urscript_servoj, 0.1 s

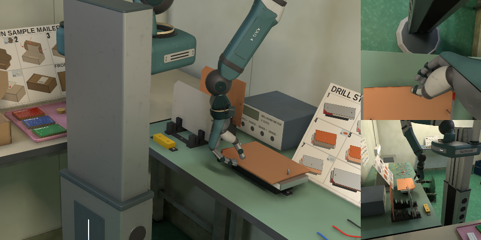R joints 40 70 139 -38 -171, 244 -182 91, 48 -53 -70, -44 54 -72, 13, tips 15 33 125, 21 60 125, 4 61 125. Torso joints 930. Base. Camera -1028 -1142 849, 67 63 -38, 70 -72 5
servoj([0.7013, 1.2183, 2.4338, -0.6683, -2.9763])
rq_move(220)
set_thumb([0.015, 0.033, 0.125])
set_index([0.021, 0.060, 0.125])
set_middle([0.004, 0.061, 0.125])
set_torso([0.930])
set_base([0.000, 0.000, 0.0000])

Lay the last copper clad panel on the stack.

servoj([0.7008, 1.1980, 2.4491, -0.6620, -2.9711])
set_middle([0.004, 0.062, 0.125])
set_base([0.000, 0.000, 0.0003])
